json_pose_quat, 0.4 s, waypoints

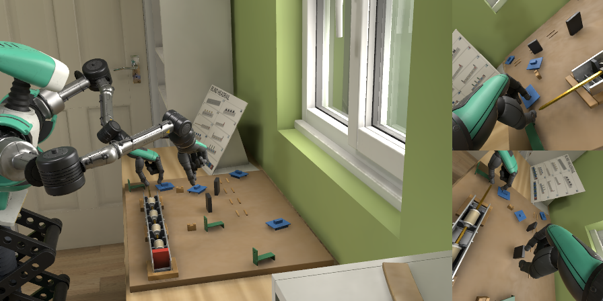R 604 -212 138, 16 -4 -99, 27 96 0, 11, tips 14 29 124, 16 66 125, 7 43 74, -10 41 65, -22 39 60. L 497 38 50, 13 -1 -99, -99 0 -13, 13, tips 15 -27 124, 15 -67 125, 6 -43 74, -10 -41 66, -21 -39 60. Base. Camera 435 -1712 686, 17 94 -30, 98 -19 -4
{"right": {"position": [0.604, -0.212, 0.138], "rotation": [0.082, 0.135, 0.987, -0.011], "gripper": 0.011, "thumb": [0.014, 0.029, 0.124], "index": [0.016, 0.066, 0.125], "middle": [0.007, 0.043, 0.074], "ring": [-0.010, 0.041, 0.065], "little": [-0.022, 0.039, 0.060]}, "left": {"position": [0.497, 0.038, 0.050], "rotation": [0.042, -0.704, 0.707, -0.048], "gripper": 0.013, "thumb": [0.015, -0.027, 0.124], "index": [0.015, -0.067, 0.125], "middle": [0.006, -0.043, 0.074], "ring": [-0.010, -0.041, 0.066], "little": [-0.021, -0.039, 0.060]}, "base": [0.000, 0.000, 0.000]}

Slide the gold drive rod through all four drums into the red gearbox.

{"right": {"index": [0.015, 0.065, 0.125], "middle": [0.006, 0.044, 0.074], "ring": [-0.010, 0.041, 0.066], "little": [-0.021, 0.039, 0.060]}, "left": {"position": [0.498, 0.011, 0.050], "rotation": [0.042, -0.704, 0.708, -0.044], "middle": [0.006, -0.044, 0.074]}}
